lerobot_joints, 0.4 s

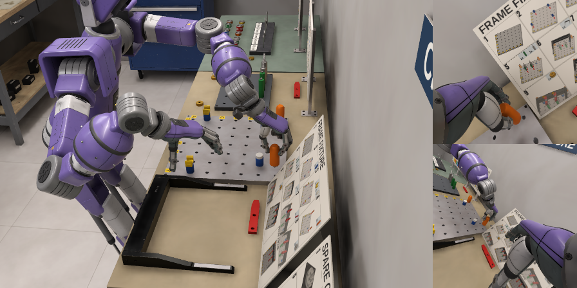R joints 20 59 35 114 90 -91 -20, 388 -384 243, 14 10 -99, 81 56 17, 96, tips 15 -12 123, 21 106 124, 4 106 125, -13 107 122. L joints 106 -2 -105 68 57 -66 81, 578 -116 90, 0 0 -100, -100 2 0, 24, tips 14 -26 124, 24 -64 126, 6 -66 126, -10 -43 56. Torso joints 495. Base. Camera 626 -1335 924, -15 82 -55, 99 15 -6
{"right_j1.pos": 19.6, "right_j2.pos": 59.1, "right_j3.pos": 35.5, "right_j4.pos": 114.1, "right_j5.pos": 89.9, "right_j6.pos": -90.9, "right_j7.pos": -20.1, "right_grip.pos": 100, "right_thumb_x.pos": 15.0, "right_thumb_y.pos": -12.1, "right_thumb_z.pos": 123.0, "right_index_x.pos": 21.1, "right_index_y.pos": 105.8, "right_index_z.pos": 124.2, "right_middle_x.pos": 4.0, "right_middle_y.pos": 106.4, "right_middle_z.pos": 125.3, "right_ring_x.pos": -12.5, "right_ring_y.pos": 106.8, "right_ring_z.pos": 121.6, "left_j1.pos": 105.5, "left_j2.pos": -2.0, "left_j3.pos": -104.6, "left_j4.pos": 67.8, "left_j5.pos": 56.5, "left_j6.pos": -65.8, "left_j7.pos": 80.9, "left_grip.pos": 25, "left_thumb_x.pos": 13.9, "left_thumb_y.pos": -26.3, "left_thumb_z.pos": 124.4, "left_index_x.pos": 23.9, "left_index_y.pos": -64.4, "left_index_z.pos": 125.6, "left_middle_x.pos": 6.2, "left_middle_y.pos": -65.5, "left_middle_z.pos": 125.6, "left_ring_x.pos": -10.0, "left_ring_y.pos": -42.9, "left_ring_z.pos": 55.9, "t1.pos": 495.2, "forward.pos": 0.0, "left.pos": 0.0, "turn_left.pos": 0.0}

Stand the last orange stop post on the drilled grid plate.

{"right_j1.pos": 19.6, "right_j2.pos": 59.0, "right_j3.pos": 35.6, "right_j4.pos": 114.0, "right_j5.pos": 90.0, "right_j6.pos": -90.9, "right_j7.pos": -20.2, "right_grip.pos": 100, "right_thumb_x.pos": 14.9, "right_thumb_y.pos": -12.0, "right_thumb_z.pos": 123.1, "right_index_x.pos": 21.1, "right_index_y.pos": 105.6, "right_index_z.pos": 124.3, "right_middle_x.pos": 3.9, "right_middle_y.pos": 106.3, "right_middle_z.pos": 125.3, "right_ring_x.pos": -12.6, "right_ring_y.pos": 106.7, "right_ring_z.pos": 121.6, "left_j1.pos": 100.8, "left_j2.pos": -4.9, "left_j3.pos": -101.2, "left_j4.pos": 62.5, "left_j5.pos": 51.8, "left_j6.pos": -67.0, "left_j7.pos": 79.8, "left_grip.pos": 9, "left_thumb_x.pos": 16.3, "left_thumb_y.pos": -40.6, "left_thumb_z.pos": 121.0, "left_index_x.pos": 22.4, "left_index_y.pos": -55.1, "left_index_z.pos": 122.7, "left_middle_x.pos": 6.2, "left_middle_y.pos": -60.3, "left_middle_z.pos": 124.0, "left_ring_x.pos": -10.0, "left_ring_y.pos": -43.0, "left_ring_z.pos": 55.9, "t1.pos": 495.2, "forward.pos": -0.2, "left.pos": 0.1, "turn_left.pos": 0.0}
